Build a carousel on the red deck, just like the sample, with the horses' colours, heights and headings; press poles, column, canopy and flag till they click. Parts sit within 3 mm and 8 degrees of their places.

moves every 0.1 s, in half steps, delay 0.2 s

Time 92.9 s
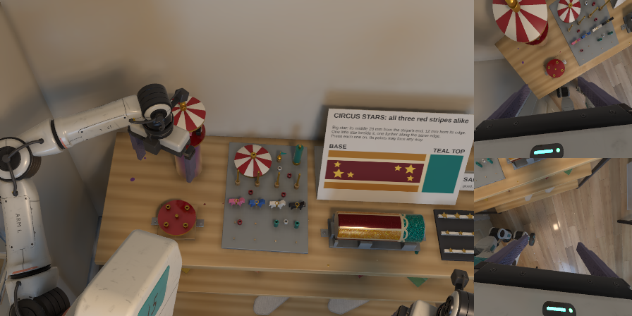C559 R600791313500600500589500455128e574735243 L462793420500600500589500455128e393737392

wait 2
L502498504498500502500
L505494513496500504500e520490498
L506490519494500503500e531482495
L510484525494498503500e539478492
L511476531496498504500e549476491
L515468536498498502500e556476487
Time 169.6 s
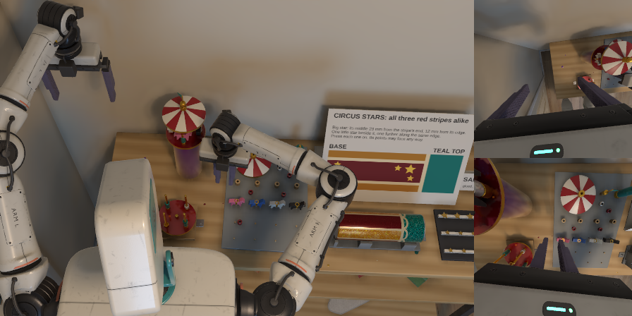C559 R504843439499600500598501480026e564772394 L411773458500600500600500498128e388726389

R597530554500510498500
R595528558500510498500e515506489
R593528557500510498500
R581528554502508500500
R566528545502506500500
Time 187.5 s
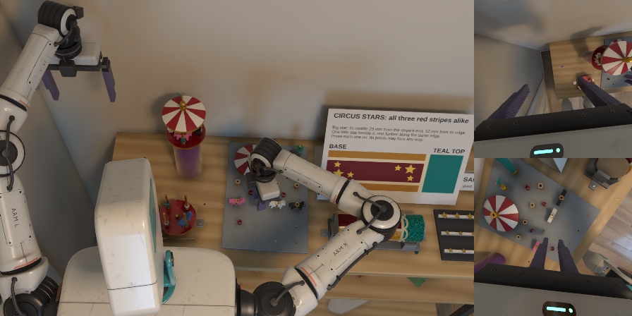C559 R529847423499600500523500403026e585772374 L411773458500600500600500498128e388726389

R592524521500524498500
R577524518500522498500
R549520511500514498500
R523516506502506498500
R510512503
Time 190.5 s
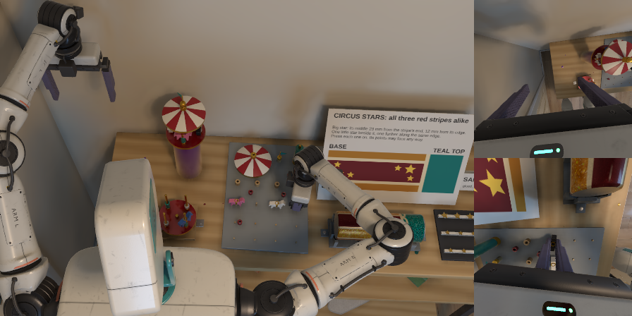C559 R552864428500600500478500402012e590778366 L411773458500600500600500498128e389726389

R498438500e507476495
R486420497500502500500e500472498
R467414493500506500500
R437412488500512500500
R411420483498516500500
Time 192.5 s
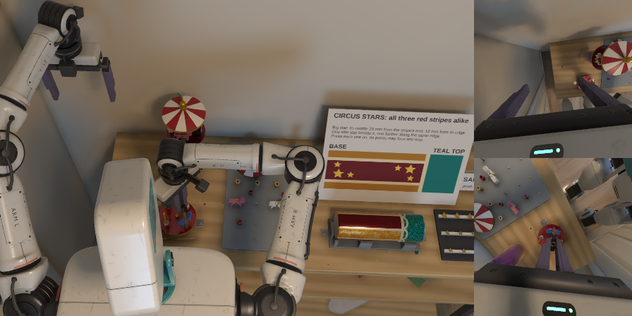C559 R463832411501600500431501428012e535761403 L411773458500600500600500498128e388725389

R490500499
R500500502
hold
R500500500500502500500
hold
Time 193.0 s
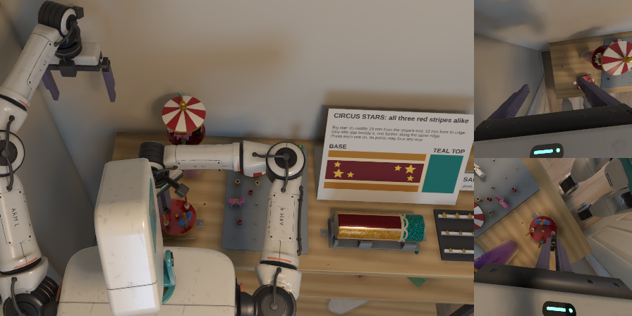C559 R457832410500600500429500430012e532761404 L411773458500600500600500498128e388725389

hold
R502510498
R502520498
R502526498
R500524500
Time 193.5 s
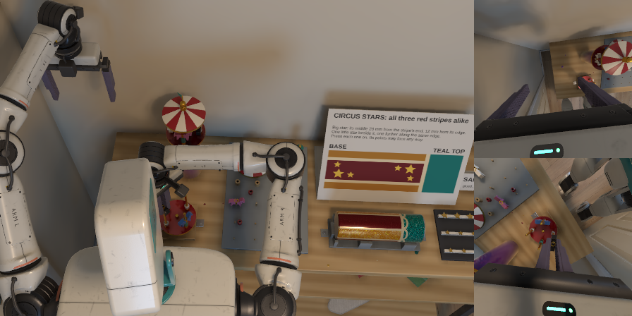C559 R457834410500600500428500430012e532762404 L411773458500600500600500498128e388725389

R498526500
R500530500
R500540500
R500550500
R500550500
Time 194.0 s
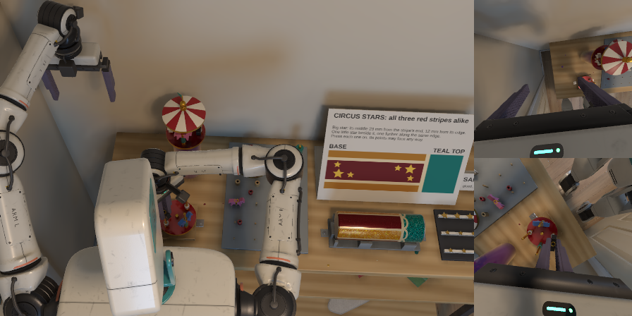C559 R457842410500600500428500430012e531766405 L411773458500600500600500498128e388725389

R500542500
R500530500
R500518500500500500510
R500508500500500500508
hold
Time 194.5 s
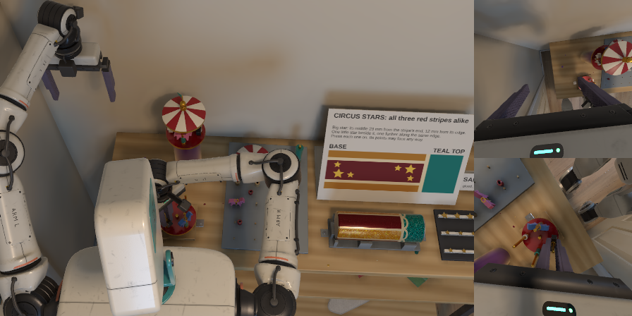C559 R457853410500600500428500430012e531771405 L411773458500600500600500498128e388725389

R500500500
hold
hold
hold
hold
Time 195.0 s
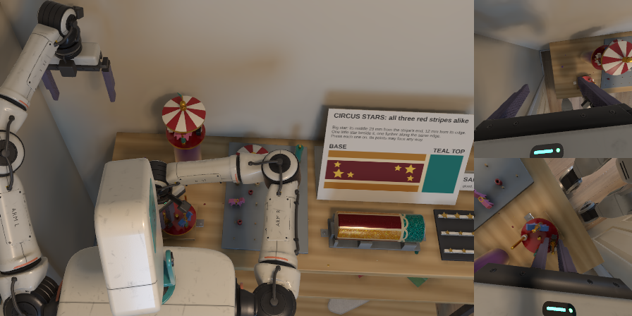C559 R457853410500600500428500430020e531772405 L411773458500600500600500498128e388725389

hold
R500494500
R500482500
R500460500
R500440500500500500506
R500434500
R500440500
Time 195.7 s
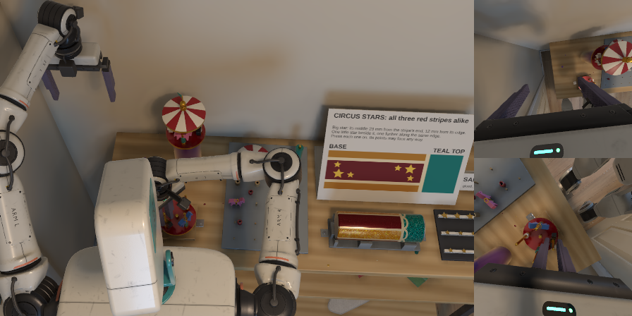C559 R457845410500600500428500430020e531767405 L411773458500600500600500498128e388725389

R504460500500498500500
R512482503500496500500
R533494507500492500500
R559498514500486500500
R586500523500478500500
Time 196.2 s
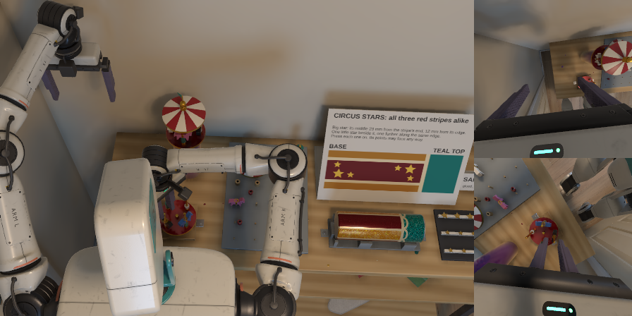C559 R461836411500600501431500428026e535763404 L411773458500600500600500498128e388725389

R602504526498474500500
R608508527498474500500
R610514527500472498500e592510459
R610522527500472498500e585508454
R610528527500472498500
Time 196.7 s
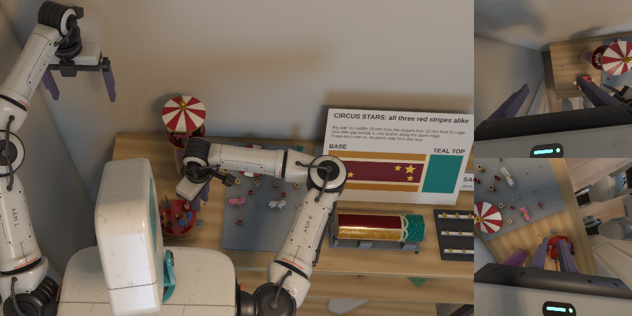C559 R488838417499600500449500414026e560766396 L411773458500600500600500498128e388726389

R610530527500474498500
R610530527500474498500
R608530527500472500500
R608530527500472498500
R600532524500474498500
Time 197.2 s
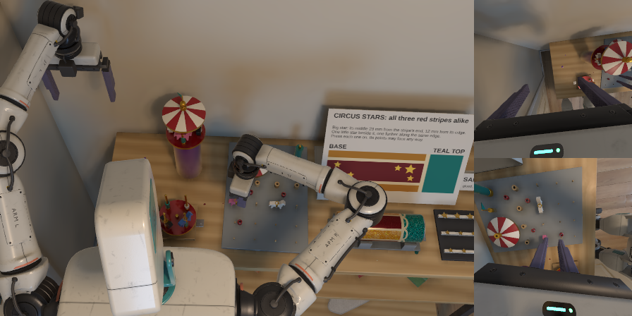C559 R518845425499600500473500404026e579771381 L411773458500600500600500498128e389726389

R586530521500478498500
R557528514500486498500
R529524507500492500500
R512516505e502498496
R502508502
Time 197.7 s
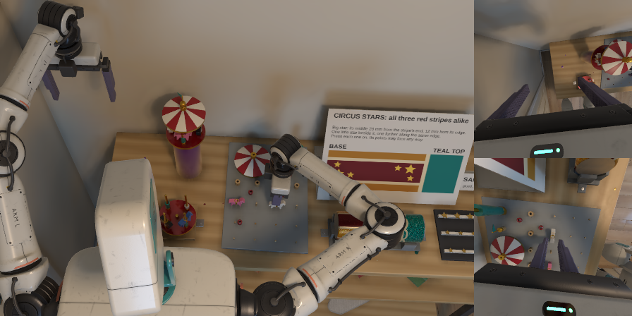C559 R537853429500600500490500401026e586775373 L411773458500600500600500498128e389726389

R498502500
hold
hold
R500506500
R498516500
R498532500
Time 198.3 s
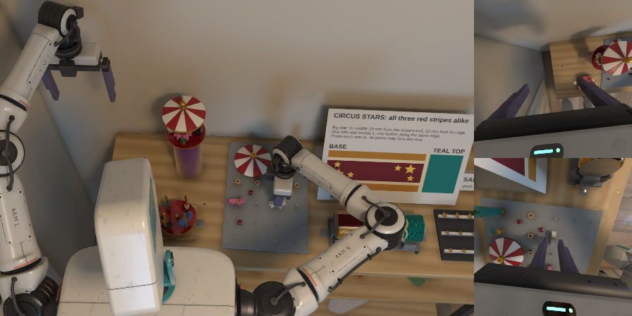C559 R537855429500600500490500400026e586774373 L411773458500600500600500498128e388726389

R498544500
R500538500
R500524500
hold
R500502500
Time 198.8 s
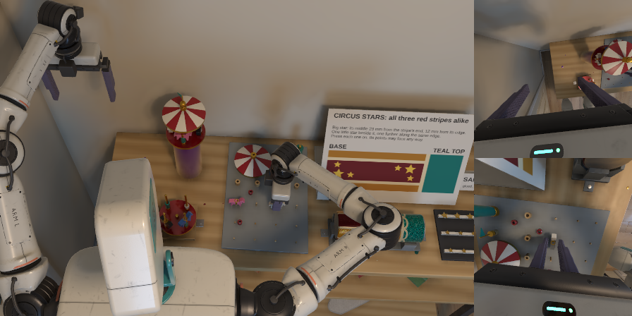C559 R537863429500600500490500401026e585777374 L411773458500600500600500498128e388726389

R500500500500500498474
hold
R500500500500500500500
hold
hold
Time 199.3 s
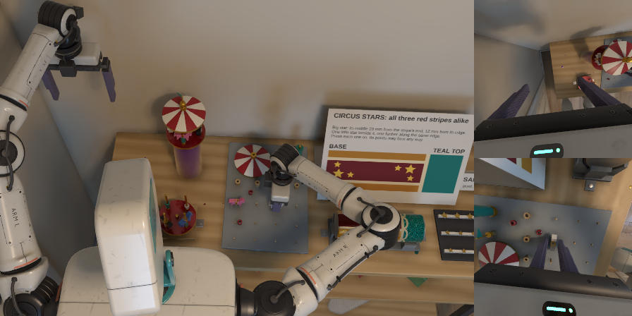C559 R537864429501600500490500400012e585777374 L411773458500600500600500498128e388726389

hold
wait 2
R500494500
R500482500
R498460500
R496438500500496500500
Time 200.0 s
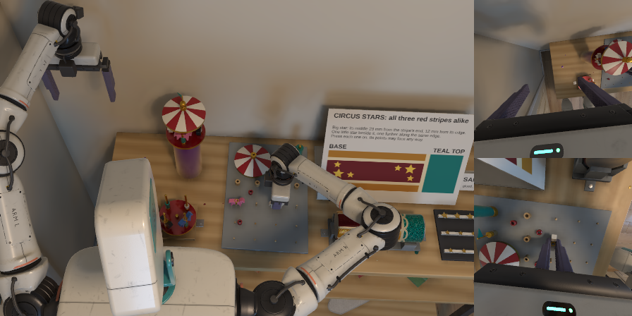C559 R537862429500600500490500401012e585777374 L411773458500600500600500498128e388726389

R482420498500480500500
R464412496498460500500
R442414494498438500500e477462526
R424422493498420498500
R416442492500410498500
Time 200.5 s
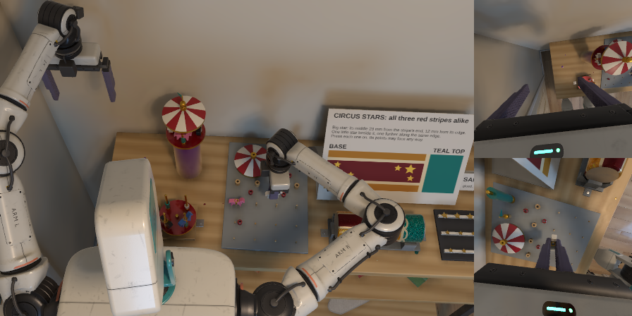C559 R529841428500600500519500402012e583769376 L411773458500600500600500498128e388726389

R414464492500408500500
R414484492498408502500
R414496492498408500500
R412500491500408500500e444492543
R414502492500408502500
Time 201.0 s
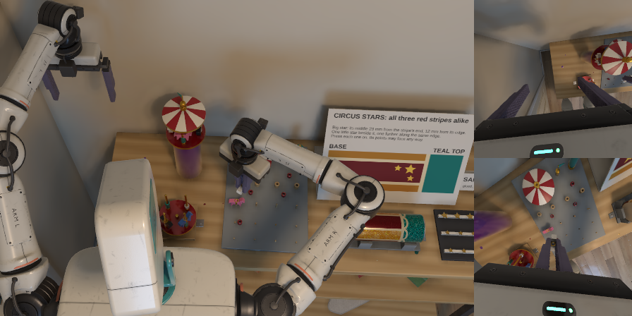C559 R506832426501600500587499451012e570766388 L411773458500600500600500498128e389726389

R414500494500408502500
R414502492500406500500
R416500492500408500500
R418500492500412502500
R434500494500430502500
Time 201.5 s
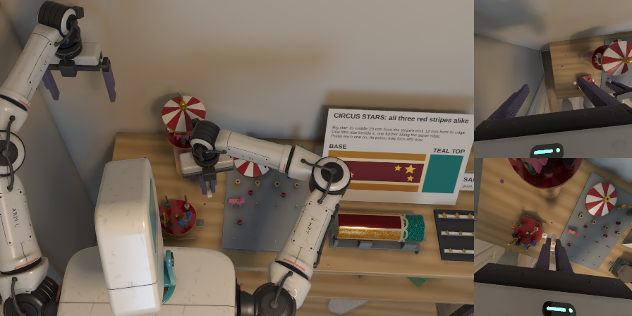C559 R483832424501600500593499536012e553766399 L411773458500600500600500498128e389726389

R454502496502450500500
R474500499502472500500
R490500499500488502500
hold
hold
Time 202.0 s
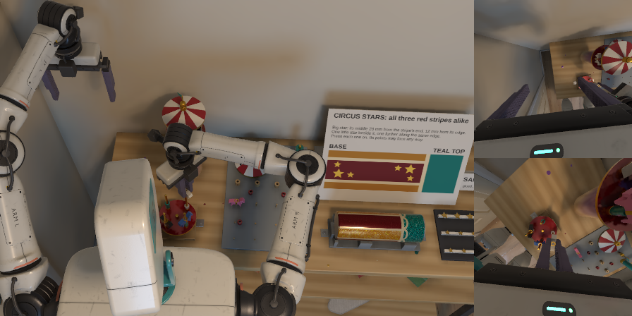C559 R471833423500600500571500570012e543767402 L411773458500600500600500498128e389726389

hold
hold
hold
R500510502
R500520504
R498526502
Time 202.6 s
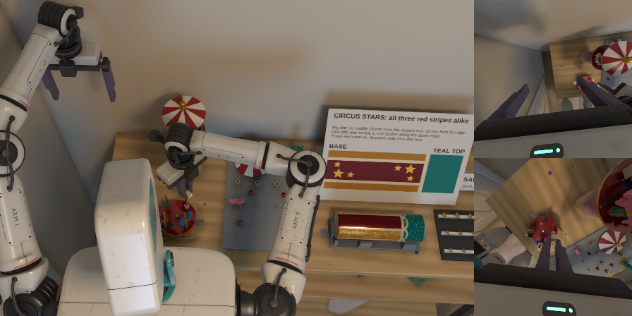C559 R472833423500600500571500570012e544767402 L411773458500600500600500498128e388726389

R498526500
R500526500e500502500
R500528500e502508500
R500540500e498518502
R500552500
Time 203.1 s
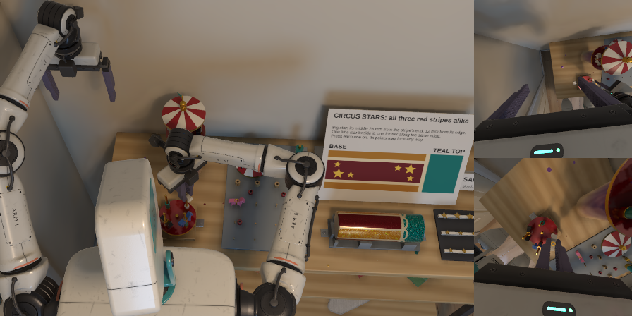C559 R471841424500600500571500570012e543770403 L411773458500600500600500498128e388726389

R500550500
R500542500502500500500
R500530500
R500518500500500500510
R500508500500500500508
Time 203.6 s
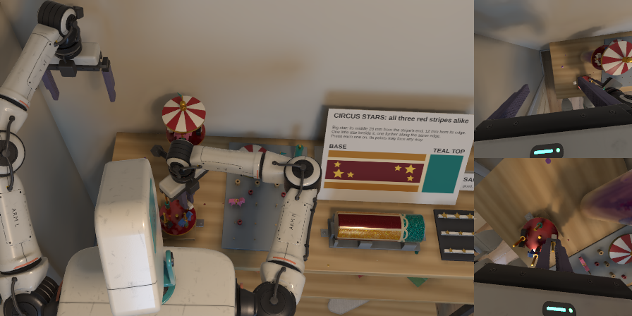C559 R471852424500600500571500570012e543776403 L411773458500600500600500498128e389726389

hold
R500500500
hold
hold
hold
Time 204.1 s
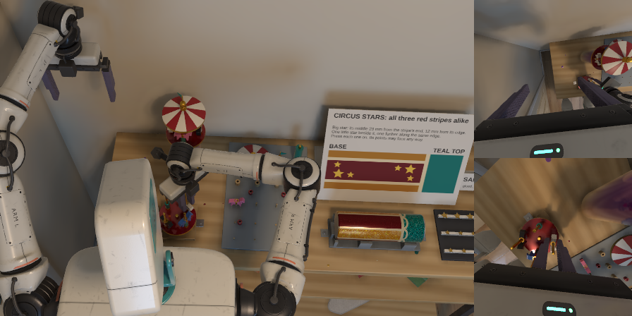C559 R471854424500600500571500570020e543776403 L411773458500600500600500498128e389726389

hold
R500492500
R500482500
R500460500
R500442500500500500506
R500434500
R500440500
R502458500
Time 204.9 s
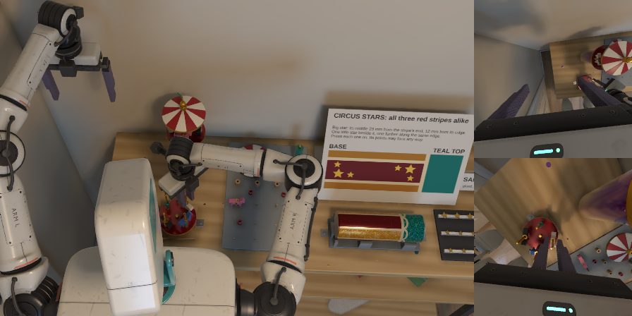C559 R471844424500600501571500570020e544770403 L411773458500600500600500498128e389726389

R510480503498504500500
R529496511500510500500
R553502517500514500500
R574512523500520500500
R588522529500524500500
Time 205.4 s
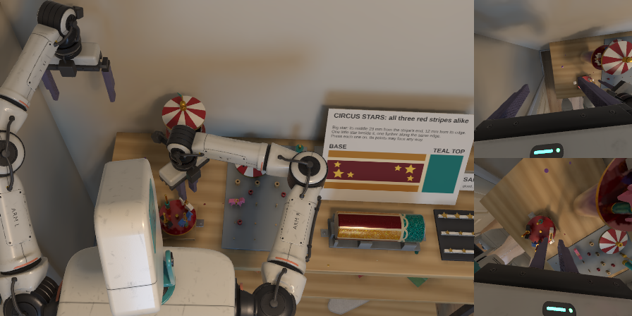C559 R476836425500600501574500567026e549768401 L411773458500600500600500498128e388726389

R593534531500526500500
R595542533500526500500
R595546533500526498500
R591548531500524498500
R584548528500522500500e539514474
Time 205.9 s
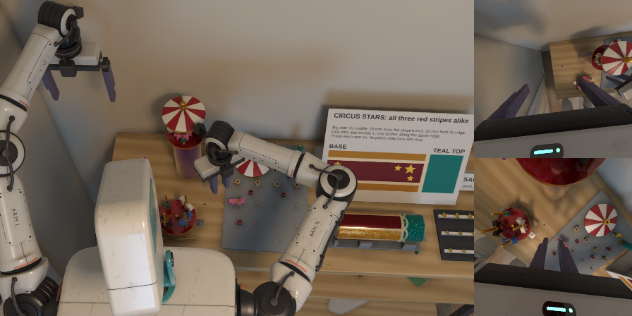C559 R500844433500600500588500548026e566773393 L411773458500600500600500498128e388726389

R570546523500518500500
R545542514500512500500
R521538508500506498500
R508524505
R502512500
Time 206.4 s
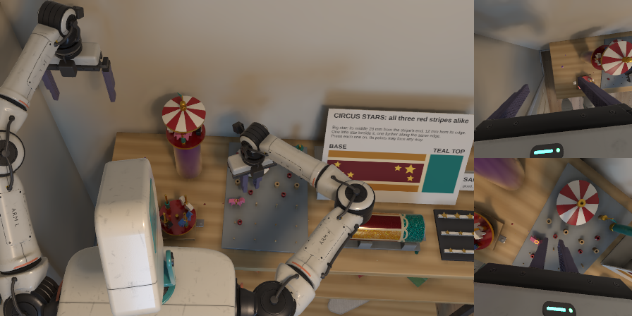C559 R518857439500600500594500533026e572778388 L411773458500600500600500498128e388725389

R500504500
hold
hold
R498504500
R500510500
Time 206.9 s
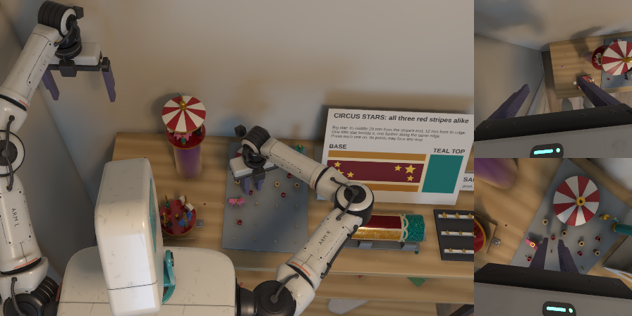C559 R519859439501600500595499533026e572778388 L411773458500600500600500498128e388726389

R500524500
R500536500
R500532498
R500518498
R500508500
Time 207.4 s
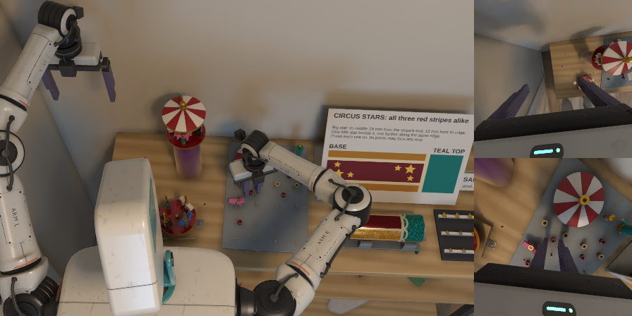C559 R519866439501600500595500533026e571781388 L411773458500600500600500498128e388726389

hold
hold
R500500500500502502474
hold
R500500500500500500500
hold
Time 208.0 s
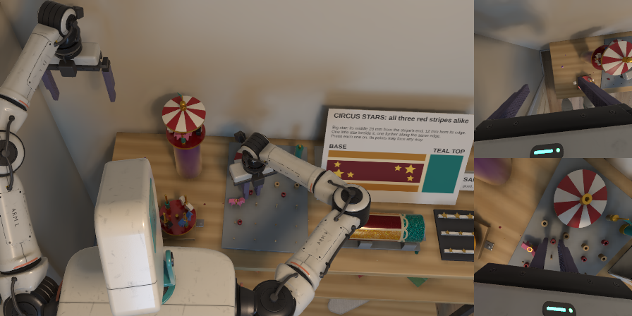C559 R519867439500600500595500532026e571782388 L411773458500600500600500498128e388726389

hold
hold
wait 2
R500494500
R500482500
R500460498
